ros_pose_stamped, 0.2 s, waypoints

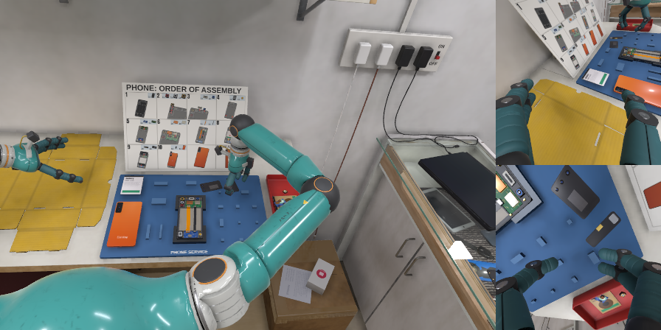R 532 -361 59, 1 -1 -100, 81 -58 1, 55, tips 0 -37 134, 12 35 136, -12 36 136. L 580 127 155, 43 -75 -50, -90 -40 -18, 126, tips 0 75 145, 12 -74 147, -12 -74 147. Base. Camera -247 -166 849, 73 -21 -65, -19 -98 11
right_pose: {position: {x: 0.5323, y: -0.3611, z: 0.0594}, orientation: {x: 0.889, y: 0.458, z: 0.003, w: 0.006}}
right_gripper: {position: 0.0553}
right_thumb: {thumb_x: 0.0000, thumb_y: -0.0369, thumb_z: 0.1344}
right_index: {index_x: 0.0115, index_y: 0.0354, index_z: 0.1356}
right_middle: {middle_x: -0.0115, middle_y: 0.0356, middle_z: 0.1356}
left_pose: {position: {x: 0.5803, y: 0.1269, z: 0.1545}, orientation: {x: 0.700, y: -0.511, z: 0.457, w: 0.202}}
left_gripper: {position: 0.1261}
left_thumb: {thumb_x: 0.0000, thumb_y: 0.0754, thumb_z: 0.1452}
left_index: {index_x: 0.0115, index_y: -0.0740, index_z: 0.1466}
left_middle: {middle_x: -0.0115, middle_y: -0.0740, middle_z: 0.1465}
base: {forward: 0.0000, left: 0.0000, turn_left: 0.000}

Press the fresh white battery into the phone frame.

right_pose: {position: {x: 0.5433, y: -0.3113, z: 0.0592}, orientation: {x: 0.924, y: 0.383, z: 0.005, w: 0.004}}
right_gripper: {position: 0.0556}
right_thumb: {thumb_x: 0.0000, thumb_y: -0.0371, thumb_z: 0.1344}
right_index: {index_x: 0.0115, index_y: 0.0354, index_z: 0.1357}
right_middle: {middle_x: -0.0115, middle_y: 0.0361, middle_z: 0.1357}
left_pose: {position: {x: 0.5801, y: 0.1270, z: 0.1548}, orientation: {x: 0.700, y: -0.511, z: 0.457, w: 0.202}}
left_thumb: {thumb_x: 0.0000, thumb_y: 0.0755, thumb_z: 0.1454}
base: {forward: -0.0002, left: -0.0001, turn_left: 0.000}
